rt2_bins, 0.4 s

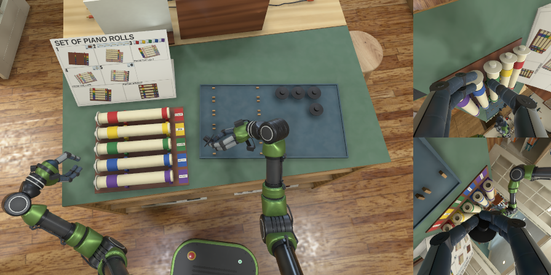R 600 72 130, -35 85 -40, -77 -1 64, 9, tips 0 -15 145, 12 4 144, -12 18 147. L 470 569 102, 48 -39 -78, 84 -6 55, 18, tips 0 18 145, 12 -17 146, -12 -17 147. Base. Camera 290 58 1194, 29 4 -95, 11 -99 0

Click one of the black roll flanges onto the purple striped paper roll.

0 90 172 118 83 63 215 255 128 128 128 128 128 128 128 128 128 112 116 95 123 123 133 220 128 128 128 128 128 128 128 128 128 128 128 128
